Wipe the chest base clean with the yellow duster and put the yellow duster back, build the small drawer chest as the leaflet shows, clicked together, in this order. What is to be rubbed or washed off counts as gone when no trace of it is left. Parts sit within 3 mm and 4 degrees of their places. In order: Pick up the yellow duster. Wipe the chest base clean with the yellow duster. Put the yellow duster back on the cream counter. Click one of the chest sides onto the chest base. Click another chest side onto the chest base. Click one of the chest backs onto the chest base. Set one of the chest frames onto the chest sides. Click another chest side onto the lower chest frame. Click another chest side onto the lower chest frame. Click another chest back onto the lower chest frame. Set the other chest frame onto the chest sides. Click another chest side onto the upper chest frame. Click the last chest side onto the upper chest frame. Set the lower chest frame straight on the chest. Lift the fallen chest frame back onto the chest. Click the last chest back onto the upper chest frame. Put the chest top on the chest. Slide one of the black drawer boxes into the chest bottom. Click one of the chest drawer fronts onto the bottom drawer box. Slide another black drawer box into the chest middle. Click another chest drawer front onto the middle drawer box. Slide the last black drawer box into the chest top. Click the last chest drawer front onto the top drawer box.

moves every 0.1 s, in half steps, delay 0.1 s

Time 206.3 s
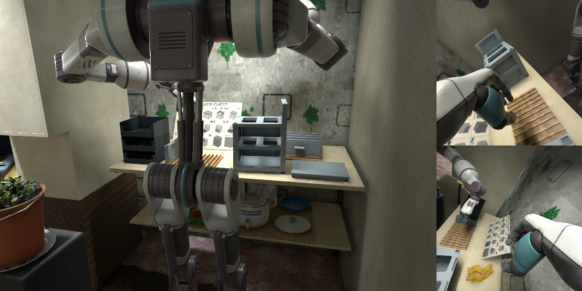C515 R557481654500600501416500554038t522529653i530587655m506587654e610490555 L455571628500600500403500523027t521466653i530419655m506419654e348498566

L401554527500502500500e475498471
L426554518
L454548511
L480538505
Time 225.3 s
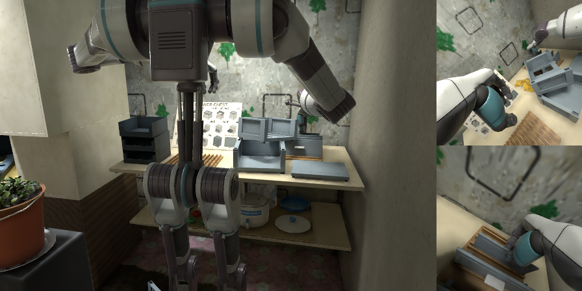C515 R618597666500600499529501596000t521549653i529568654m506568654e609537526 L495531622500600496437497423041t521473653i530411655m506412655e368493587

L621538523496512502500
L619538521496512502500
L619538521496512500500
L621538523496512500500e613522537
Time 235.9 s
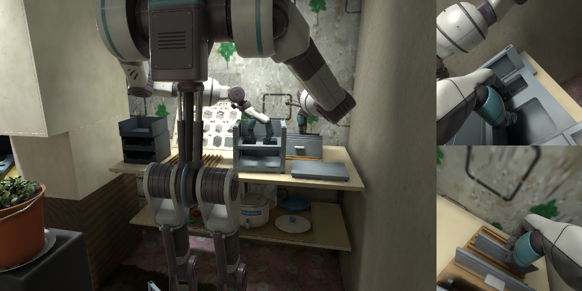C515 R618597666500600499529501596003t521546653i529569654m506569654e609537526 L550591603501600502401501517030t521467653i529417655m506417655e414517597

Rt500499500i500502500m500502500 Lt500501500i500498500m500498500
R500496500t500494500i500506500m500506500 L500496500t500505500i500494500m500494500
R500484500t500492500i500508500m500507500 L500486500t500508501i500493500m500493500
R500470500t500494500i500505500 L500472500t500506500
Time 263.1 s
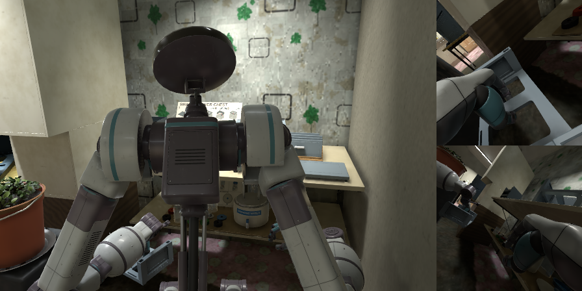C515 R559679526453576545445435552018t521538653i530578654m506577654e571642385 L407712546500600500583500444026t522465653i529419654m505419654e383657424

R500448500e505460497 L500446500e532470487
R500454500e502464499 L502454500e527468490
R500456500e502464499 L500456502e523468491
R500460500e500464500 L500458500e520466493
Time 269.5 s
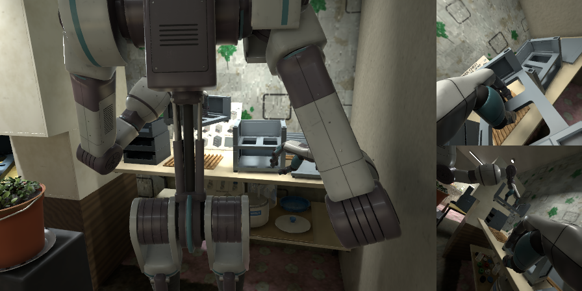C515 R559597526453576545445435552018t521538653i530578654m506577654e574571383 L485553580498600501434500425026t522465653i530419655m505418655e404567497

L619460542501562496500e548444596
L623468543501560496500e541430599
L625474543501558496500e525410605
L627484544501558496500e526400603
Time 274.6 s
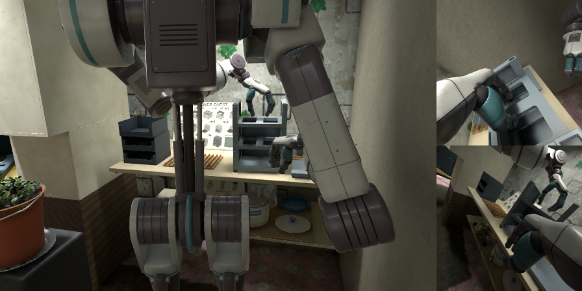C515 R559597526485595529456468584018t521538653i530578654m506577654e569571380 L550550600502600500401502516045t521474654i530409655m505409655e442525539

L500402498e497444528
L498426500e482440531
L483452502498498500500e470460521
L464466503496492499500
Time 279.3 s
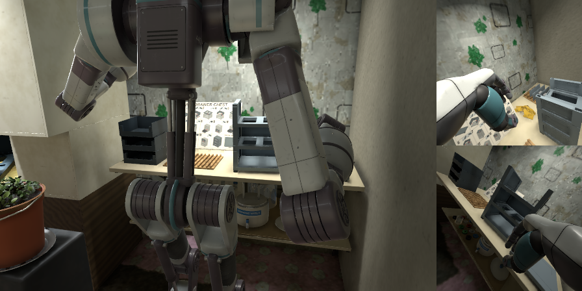C515 R579596531494595532482468593018t521538653i530578654m506577654e548572388 L479506631545589494433529431044t521474654i530410655m505409655e367532556

B543510437
L500498498 B536508447
B527506459
B517504474
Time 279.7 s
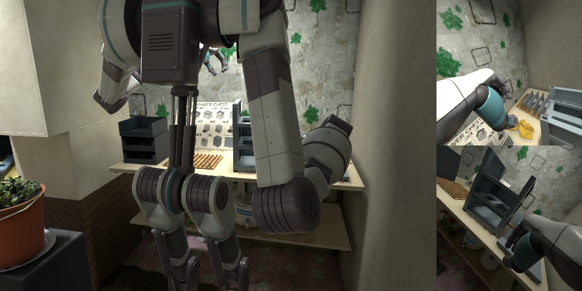C515 R591596531499595532497468595018t521538653i530578654m506577654e537572395 L508507646543589486423528443044t521474654i530410655m505409655e385532590

hold
R497498495
hold
hold
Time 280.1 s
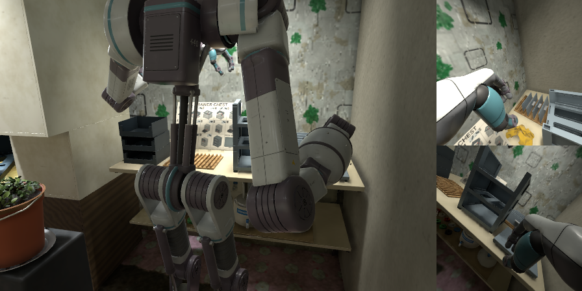C515 R591596530500595532498468595018t521538653i530578654m506577654e536572395 L511506646543589486422529444044t521474654i530410655m505409655e387532593

hold
hold
hold
hold
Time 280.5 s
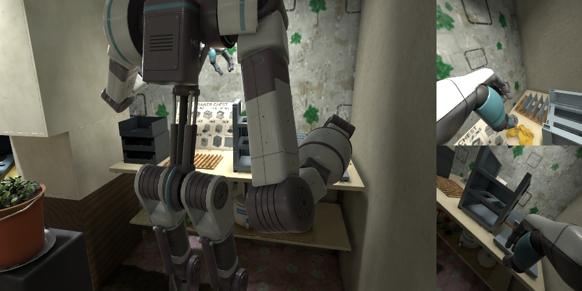C515 R592596531500595532498468595018t521538653i530578654m506577654e536572395 L511506647543589486422529444044t521474654i530410655m505409655e387532593

R500498500t500499500
R503496514498500502500t500502500i500498500m500498500
R508492533t500505499i500497499m500498499
R511486559495500505500t500500501i500499500m500499500
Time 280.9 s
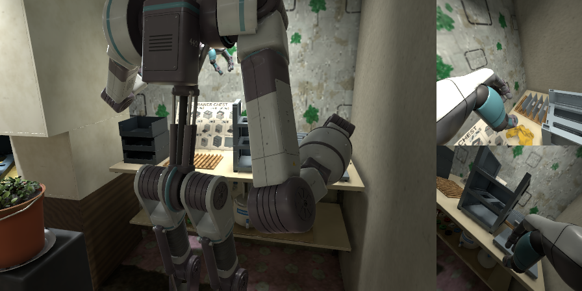C515 R592595533499595532499468595016t521540653i530576654m506576654e538573398 L511506646543589486422529444044t521474654i530410655m505409655e387532593

R517478582494498508500t500499500e562538591
R522470606492498510500t501507498i500495499m500497499e578542620
R525468619491500512500t500501500i500500501m500499500e586538636
R526466625488500511500t500503500i500499500e588528644
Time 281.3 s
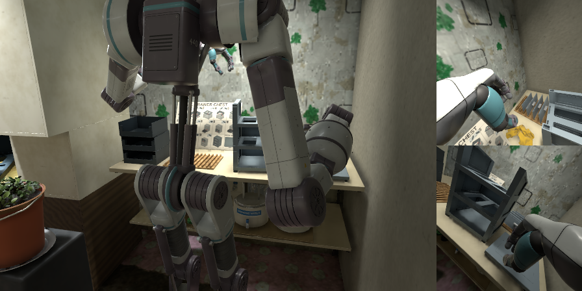C515 R596590554491596526500474597009t522544652i530573654m506574654e554582421 L511506646543589486422529444044t521474654i530410655m505409655e387532593

R527464627490500510500t500508498i500496498m500498499e583516647
R529464629492500510500t500498500i500501500m500501500e572504648
R529470627490500510500t500496501e566494645
R529468627492500508500e559484644
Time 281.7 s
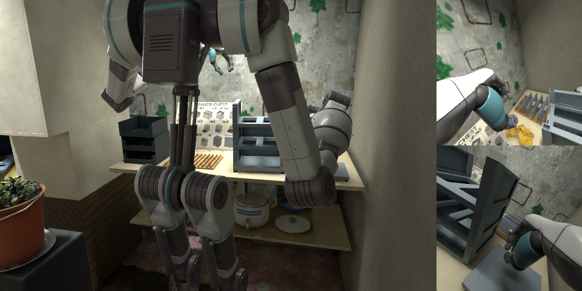C515 R602583580484597518501482598010t522543652i530574654m506574654e570583453 L511506646543589486422529444044t521474654i530410655m505409655e387532593

R529470627491500506500e552474640
R531472626491502506500e546466637
R533470626491502506500e541458634
R533474626491502506500e536452629
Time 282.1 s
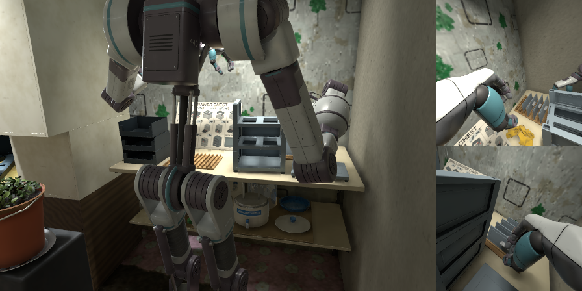C515 R608577607478597510502490599014t522541653i530575654m506575654e581576482 L511506647543589486422529444044t521474654i530410655m505409655e387532593

R533476626493504504500e533444626
R537478627492504500500e527436621
R539482627493504497500
R541484626493506495500
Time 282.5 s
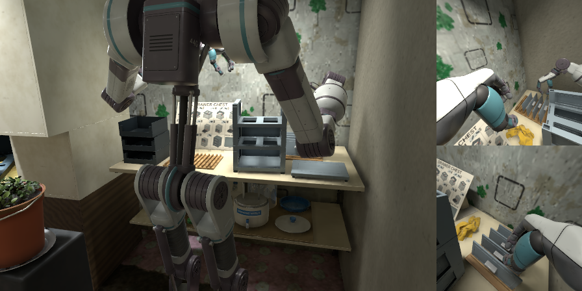C515 R616572633476597504504497600014t522541653i530575654m506575654e588561509 L511506646543589486422529444044t521474654i530410655m505409655e387532593

R544490621491508490500e533412599
R550498612492510483500e537408584
R555508596493510479500e525416572
R548516569495510477500
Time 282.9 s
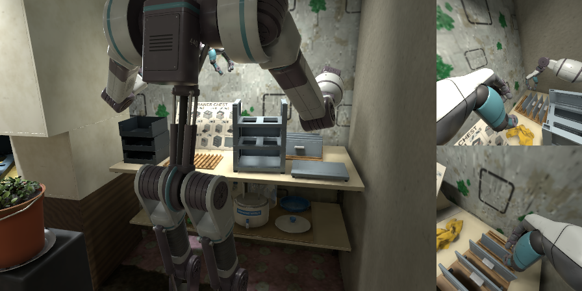C515 R628571656485599497510505599014t522541653i530575654m506575654e595541529 L511506647543589486422529444044t521474654i530410655m505409655e387532593

R536522543497510476500
R523520521499508480500
R514514509501504485500
R506510501502502491500
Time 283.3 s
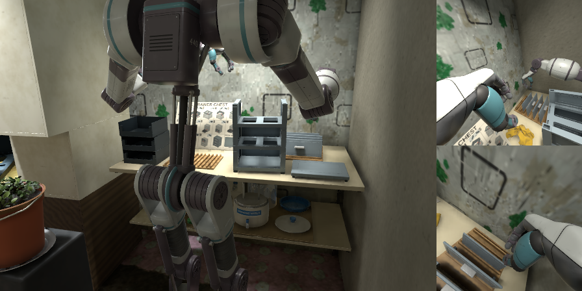C515 R634574662498600494516506598014t522541653i530575654m506575654e595536535 L511506647543589486422529444044t521474654i530410655m505409655e387532593

hold
hold
hold
hold
R500500500e517490494
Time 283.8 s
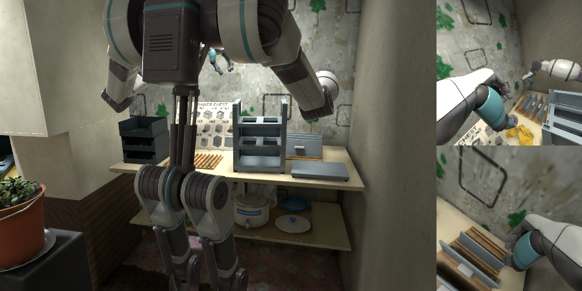C515 R634574662499600495517505598014t522541653i530575654m506575654e595537534 L511506647543589486422529444044t521474654i530410655m505409655e387532593

Re536482486
Re544476484
Re542476484
Re542474484
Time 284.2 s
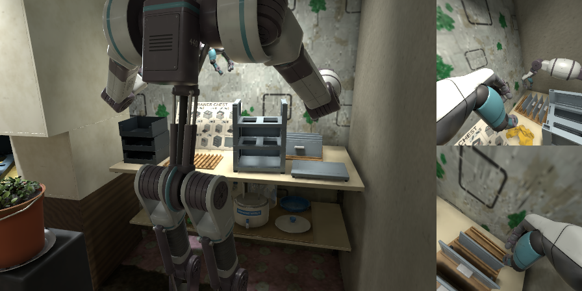C515 R634575662500600495517505598014t522541653i530575654m506575654e602533530 L511506646543589486422529444044t521474654i530410655m505409655e387532593

R498498502e540470487
Re538470487
Re537468490
Re535468490
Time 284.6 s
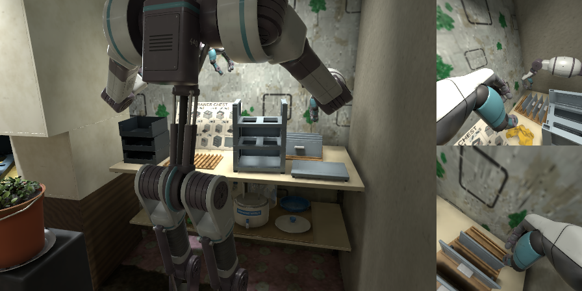C515 R634575662500600495517505598014t522541653i530575654m506575654e610526528 L511506647543589486422529444044t521474654i530410655m505409655e387532593

hold
hold
hold
hold
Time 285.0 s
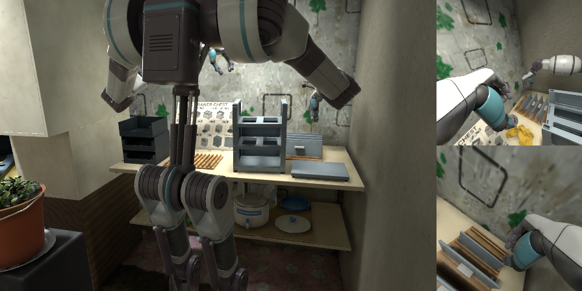C515 R634575662499600495517505598014t522541653i530575654m506575654e613524527 L511506646543589486422529444044t521474654i530410655m505409655e387532593

R486504503500504500500
R469514507500508500500
R444526515498514500500
R430534518498518500500
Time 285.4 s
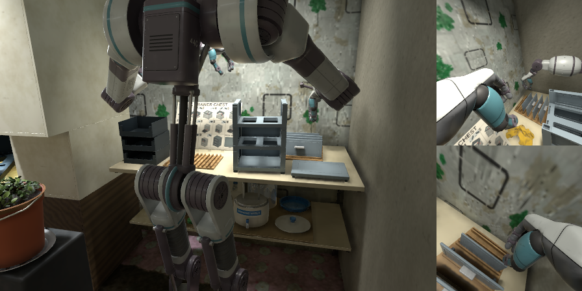C515 R630577663499600495521505598014t522541653i530575654m506575654e610526528 L511506646543589486422529444044t521474654i530410655m505409655e387532593

R436542517500514500500
R458544512500510500500
R482538504
R494528499
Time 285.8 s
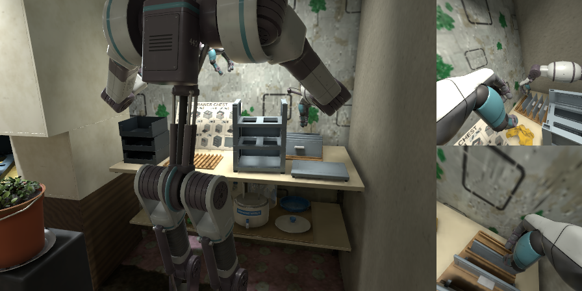C515 R618585666498600494530506595014t522541653i530575654m506575654e605531530 L511506647543589486422529444044t521474654i530410655m505409655e387532593

R502516498e503500497
hold
hold
hold
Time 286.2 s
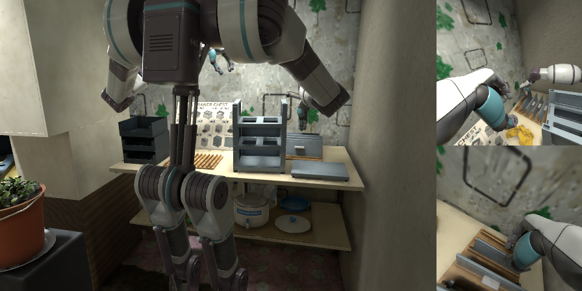C515 R619588666498600494530506595014t522541653i530575654m506575654e605531530 L511506646543589486422529444044t521474654i530410655m505409655e387532593

R500500500
hold
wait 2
R500510500502500498500
R500520500
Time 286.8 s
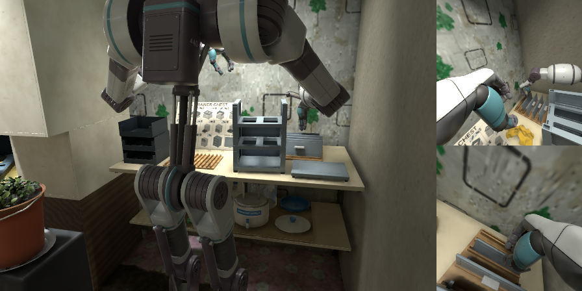C515 R619588666498600495530506595014t522541653i530575654m506575654e605531529 L511506646543589486422529444044t521474654i530410655m505409655e387532593

R500534500
R502536502
R500534500
R500524500
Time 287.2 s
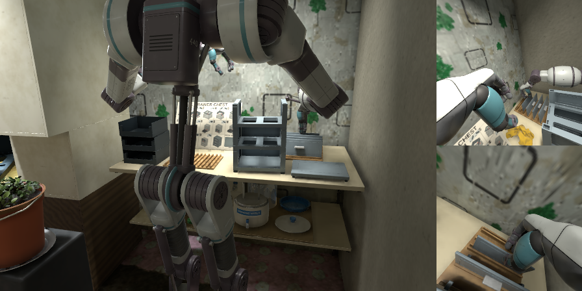C515 R619595666499600495530505595014t522541653i530575654m506575654e603533530 L511506647543589486422529444044t521474654i530410655m505409655e387532593

hold
hold
R498500498
hold
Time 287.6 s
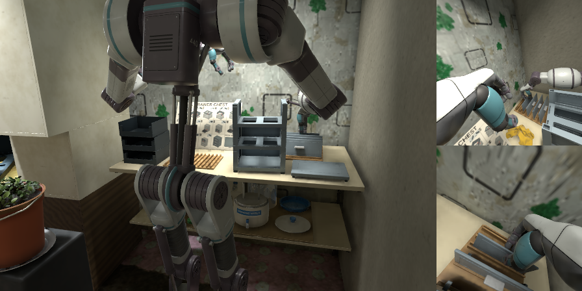C515 R619597666499600495530505595014t522541653i530575654m506575654e603534530 L511506646543589486422529444044t521474654i530410655m505409655e387532593

Rt500502500i500499500m500499500
Rt500505500i500495500m500496500
hold
Rt500505500i500495500m500496500
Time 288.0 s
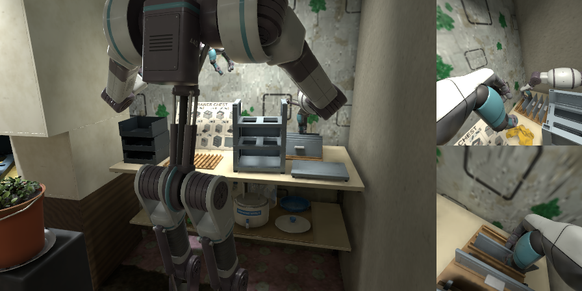C515 R619597666499600495530505595009t522543653i530573655m506573654e603534530 L511506647543589486422529444044t521474654i530410655m505409655e387532593

Rt500504500i500495500m500496500
Rt500504500i500495500m500496500
Rt500499500i500499500m500496500
Rt500505499i500496499m500499500
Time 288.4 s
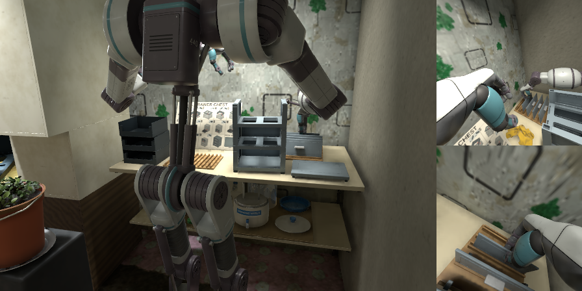C515 R619597666499600495530505595002t522546654i530568655m506569654e603534530 L511506646543589486422529444044t521474654i530410655m505409655e387532593

Rt501515495i500491496m500497498
Rt502525491i500485494m500495497
Rt503526489i499484493m500493496
Ri499483493
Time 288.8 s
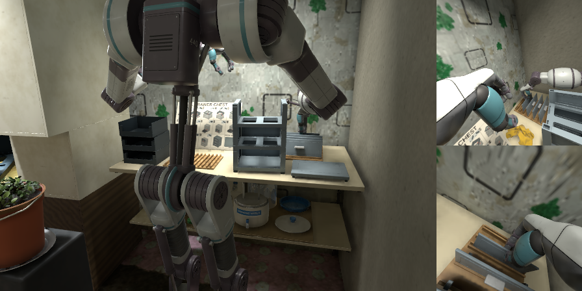C515 R619597666499600495530505595000t522548653i530568655m506568654e603534530 L511506647543589486422529444044t521474654i530410655m505409655e387532593

R500500500500498500500t503525490m501492497
hold
hold
R500486500
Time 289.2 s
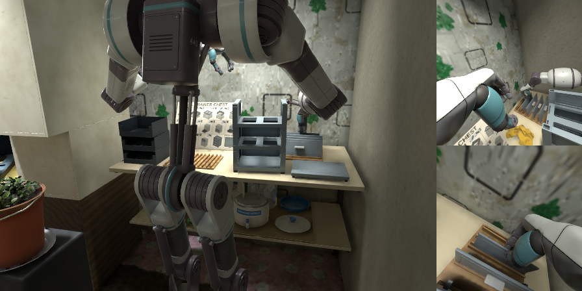C515 R619597666499600495529505596000t522548653i530567655m506568654e603534530 L511506646543589486422529444044t521474654i530410655m505409655e387532593

R498466500
R494438499
R485416497500498500500
R465400490502496500500
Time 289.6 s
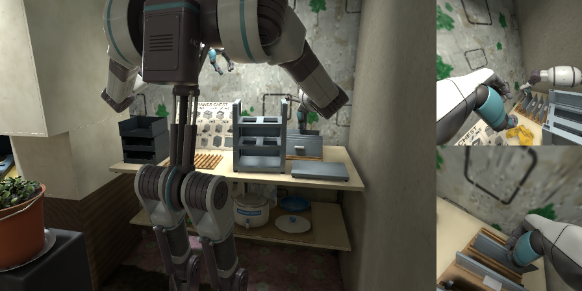C515 R618588666499600496529505596000t522548653i530567655m507568654e606532528 L511506647543589486422529444044t521474654i530410655m505409655e387532593

R443392482502496500500e527486486
R425398470500494500500e527490482
R417406461500492500500e522494481
R409420451500492500500
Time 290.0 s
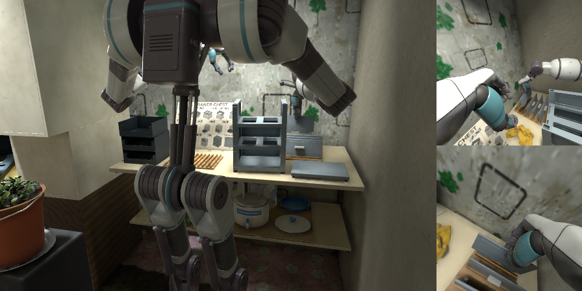C515 R605566662500600497525502597000t522548653i530567655m507568654e611530524 L511506646543589486422529444044t521474654i530410655m505409655e387532593

R405430442500494500500
R401440434500494502500
R402446430500492502500
R400450428500492500500
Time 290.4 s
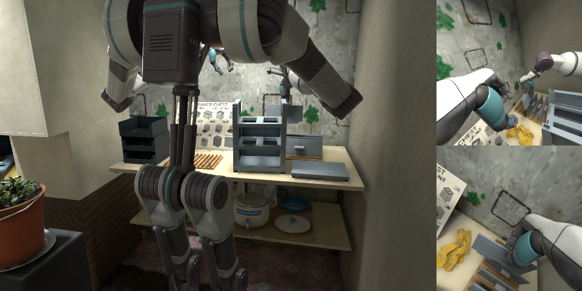C515 R585553649501600500521500598000t522548653i530567655m507568654e613533518 L511506647543589486422529444044t521474654i530410655m505409655e387532593

R400452428498494500500e502506491
R403456432498494502500e500504498
R412458438e495504503
R431470450498498500500
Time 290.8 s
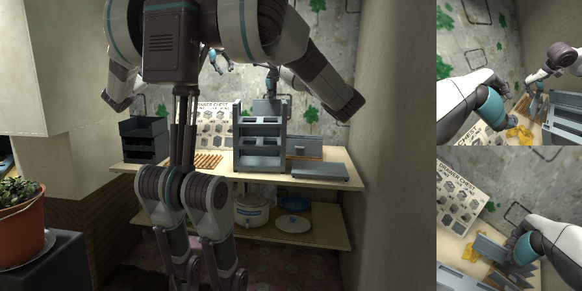C515 R564543635501600501516499599000t522548653i530567655m507568654e613535517 L511506646543589486422529444044t521474654i530410655m505409655e387532593

R452476462
R471488472
R485494479
R495498489
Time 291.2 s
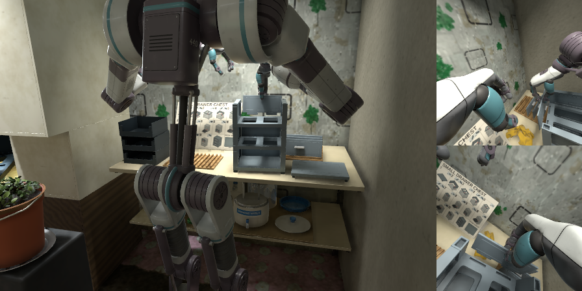C515 R555538627501600501516499599000t522548653i530567655m507568654e612536517 L511506646543589486422529444044t521474654i530410655m505409655e387532593

Rm500492495
hold
hold
hold
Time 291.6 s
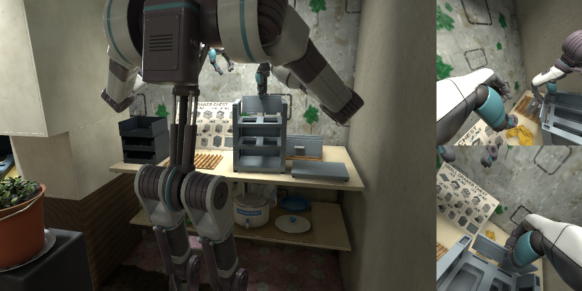C515 R555538626501600500516500599000t522548653i530567655m506568654e612536517 L511506646543589486422529444044t521474654i530410655m505409655e387532593

R494500493502500500500
R490500484503500497500
R493502479503500497500
R496504480
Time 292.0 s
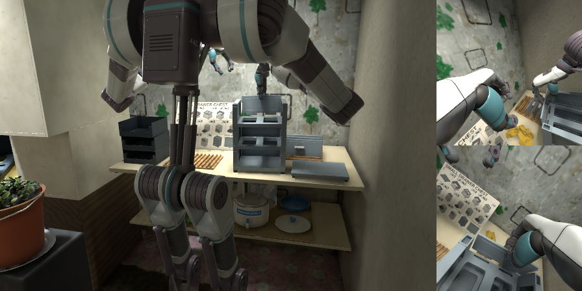C515 R554538624502600502516498599000t522548653i530567655m506568654e612537515 L511506647543589486422529444044t521474654i530410655m505409655e387532593

R497506488
hold
R502500500
hold
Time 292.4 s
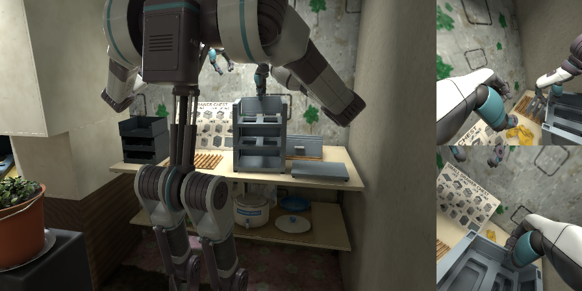C515 R553539622502600502516497599000t522548653i530567654m506569654e613538514 L511506646543589486422529444044t521474654i530410655m505409655e387532593

hold
hold
R502500500500504502500
R502500502501508504500
hold
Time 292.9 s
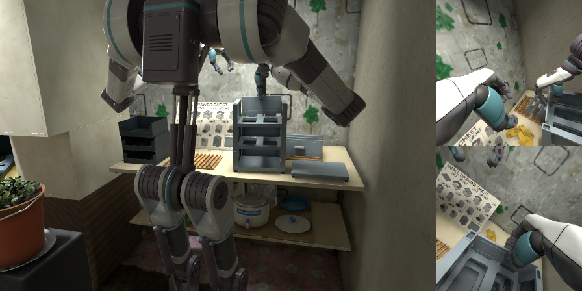C515 R554539622501600502518497598000t522548653i530567654m506569654e612538514 L511506646543589486422529444044t521474654i530410655m505409655e387532593

R500500500
hold
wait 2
R500502500
R498504500
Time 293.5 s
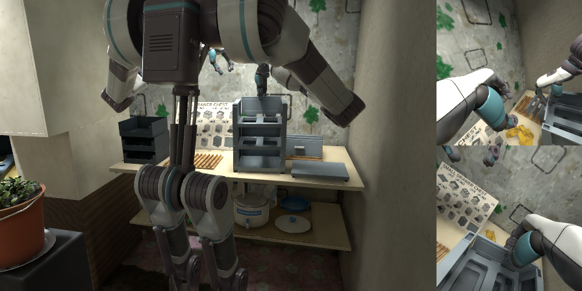C515 R554539622500600503520497598000t522548653i530567654m506569654e612538514 L511506646543589486422529444044t521474654i530410655m505409655e387532593

R498506500498502500500
R498508500t504525490m500491496
R500510500500500500500
R500512500
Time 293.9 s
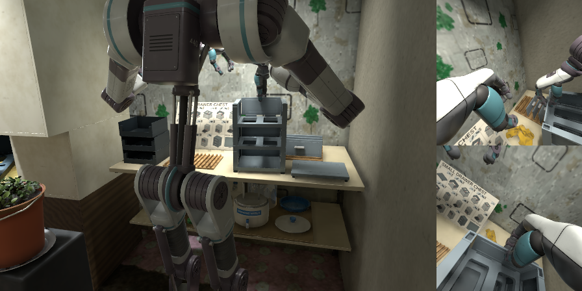C515 R553541622500600502520498598000t522548653i530567655m506569654e612539514 L511506647543589486422529444044t521474654i530410655m505409655e387532593

hold
hold
hold
hold
R500506500
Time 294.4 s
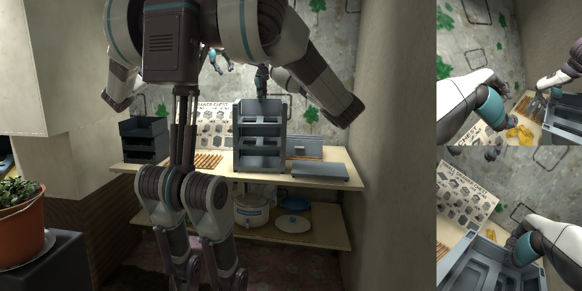C515 R553542622500600502520498598000t522548653i530567655m506569654e612540513 L511506647543589486422529444044t521474654i530410655m505409655e387532593

R500510500
R500512500
R500514500
R500520500
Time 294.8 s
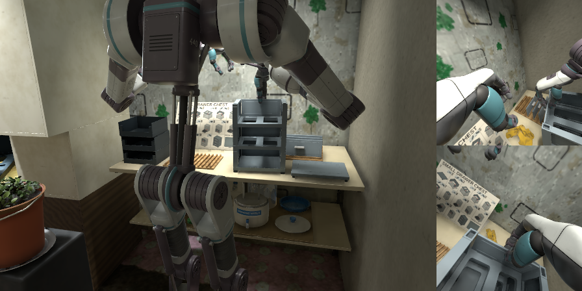C515 R553543622500600503520497598000t522548653i530567654m506569654e612540513 L511506646543589486422529444044t521474654i530410655m505409655e387532593

R500524500
R500528500t503525490m501492497
R500530500
R500532500
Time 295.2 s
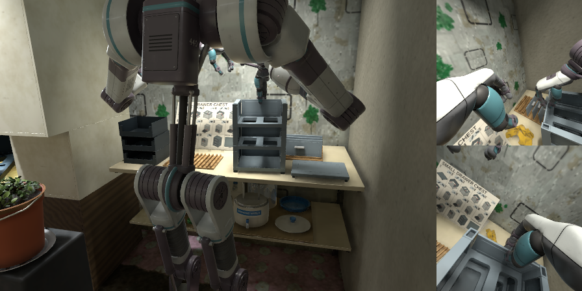C515 R554543622500600503520497598000t521549653i530567654m506569654e611540512 L511506646543589486422529444044t521474654i530410655m505409655e387532592

R501502504498500500500 L501502504
R500502502
hold
hold
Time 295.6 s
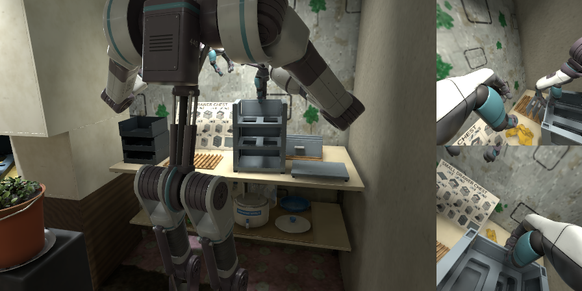C515 R554543622500600502520498598000t522548653i530567655m506569654e611541513 L511506647543589486422529444044t521474654i530410655m505409655e387532593

hold
hold
R500504500t502518494i499488496m500494498
R500502500t500505499i500497499m500498500
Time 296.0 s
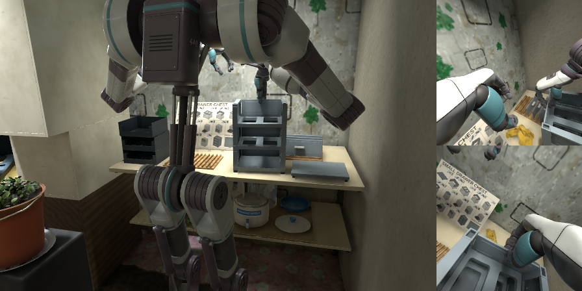C515 R554543622500600503520497598000t522548653i530567655m506569654e612540512 L511506646543589486422529444044t521474654i530410655m505409655e387532593

Rt500499500i500501500m500501500
R500502500
Rt500500499m500501499
Rt500500499i500501500m500501500
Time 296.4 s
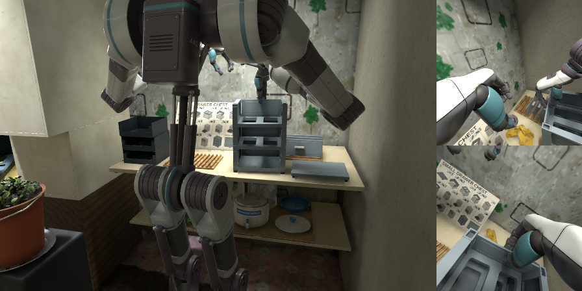C515 R554543622500600502520498598003t521546653i531569655m506570654e612540512 L511506646543589486422529444044t521474654i530410655m505409655e387532593

R500500500t500497500i500503500m500503500
R500498500t500493500i500509499m500508500
R500484500t500491500i500509499m500508500
R500470500t500494500i499506500m500505500
R500456500
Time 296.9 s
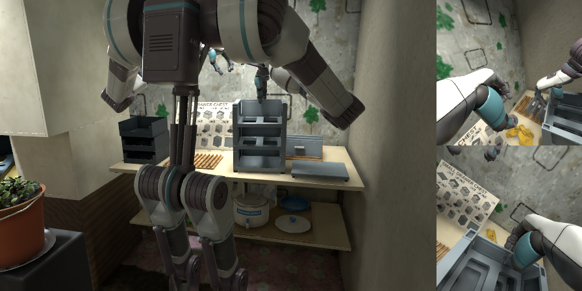C515 R554540622500600503520497598018t521539653i531577654m506578654e612539514 L511506646543589486422529444044t521474654i530410655m505409655e387532593

R501452504498500500500
R517464521494498499500
R537488539490496500500
R561524554484494504500
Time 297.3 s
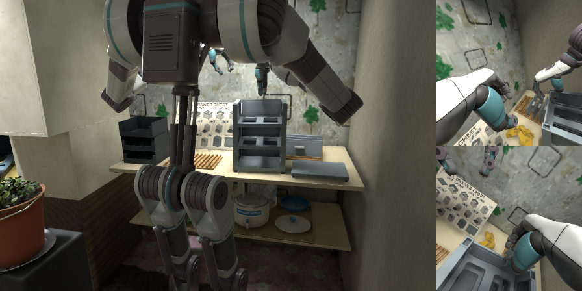C515 R556532624500600500519500598020t521537653i530578655m506579654e612534519 L511506646543589486422529444044t521474654i530410655m505409655e387532593

R580552562479494505500
R588574564474492504500
R590586562474490504500
R587596556474490504500
